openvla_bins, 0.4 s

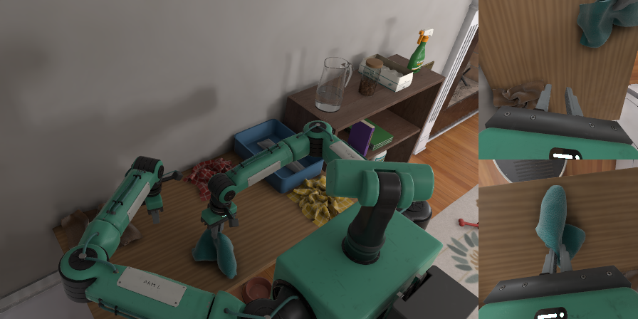R -77 250 1316, -12 79 61, -77 31 -56, 8. L -277 185 1282, -4 75 66, 35 63 -69, 29. Base. Camera 1158, 4 -75 -66

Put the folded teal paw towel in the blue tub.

126 124 150 125 124 132 16 128 128 128 128 128 128 66 128 128 128
